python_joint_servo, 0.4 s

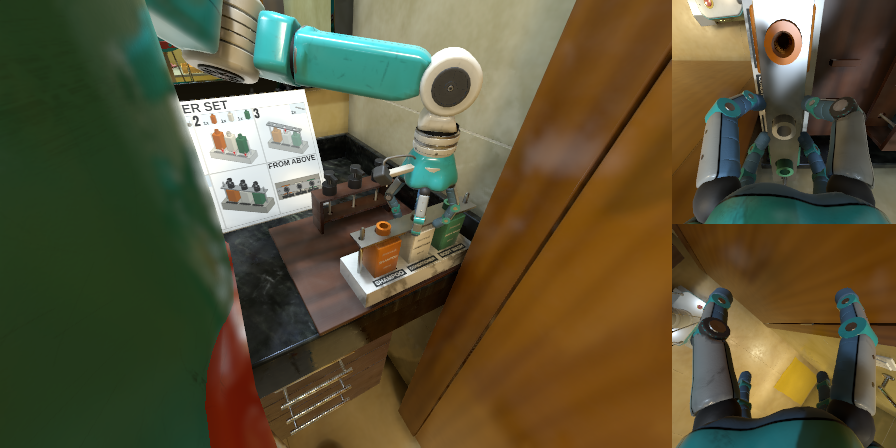R joints 85 140 -38 128 -52 87 -63, 237 -438 625, 56 -3 -83, -7 -100 -1, 126, tips 0 -73 123, 72 0 123, 0 72 123, -72 0 123. L joints 41 54 -54 99 63 -83 -3, 436 306 132, 2 0 -100, -64 77 -1, 51, tips 0 32 123, 32 0 123, 0 -32 123, -32 0 123. Torso joints 600. Base. Head 58 38. Camera 122 73 406, 42 67 -62, 85 -53 0
right.servo_j([1.486, 2.439, -0.666, 2.228, -0.909, 1.521, -1.093])
right.gripper.move(0.126)
right.move_thumb(0.000, -0.073, 0.123)
right.move_index(0.072, 0.000, 0.123)
right.move_middle(0.000, 0.072, 0.123)
right.move_ring(-0.072, 0.000, 0.123)
left.servo_j([0.707, 0.940, -0.938, 1.727, 1.103, -1.448, -0.045])
left.gripper.move(0.051)
left.move_thumb(0.000, 0.032, 0.123)
left.move_index(0.032, 0.000, 0.123)
left.move_middle(0.000, -0.032, 0.123)
left.move_ring(-0.032, 0.000, 0.123)
torso.move(0.600)
base.move(0.000, 0.000, 0.000)
head.move(1.013, 0.667)

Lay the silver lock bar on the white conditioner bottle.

right.servo_j([1.494, 2.448, -0.667, 2.231, -0.902, 1.524, -1.097])
left.servo_j([0.664, 0.981, -0.936, 1.822, 1.088, -1.449, 0.004])
left.gripper.move(0.035)
left.move_thumb(0.000, 0.012, 0.116)
left.move_index(0.005, 0.000, 0.112)
left.move_middle(0.000, -0.004, 0.111)
left.move_ring(-0.005, 0.000, 0.111)
